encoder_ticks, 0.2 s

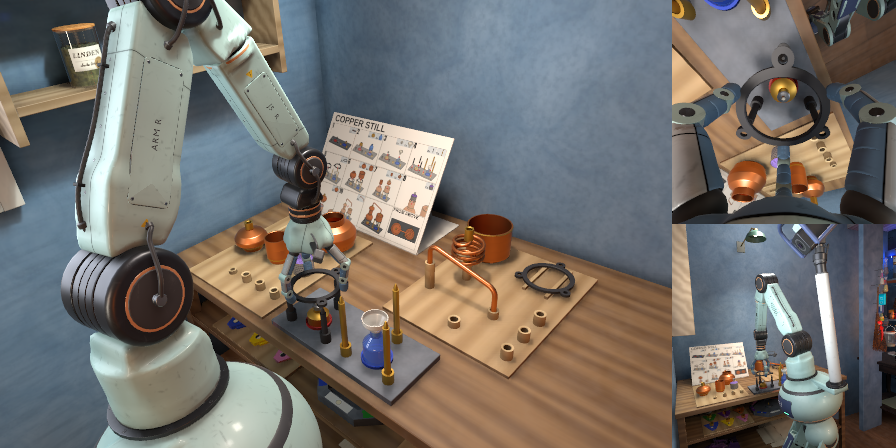R joints 80 22 132 18 26 -125, 42 -352 896, -1 1 -100, 87 50 0, 101, tips 0 -60 147, 51 29 147, -50 28 146. Torso joints 274. Base. Camera -579 149 1472, 64 -59 -49, -71 -70 -8
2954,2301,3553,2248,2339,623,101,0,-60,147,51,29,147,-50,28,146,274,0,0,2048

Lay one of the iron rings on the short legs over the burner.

2947,2309,3549,2240,2338,637,86,0,-49,147,35,20,146,-33,19,145,274,0,0,2048
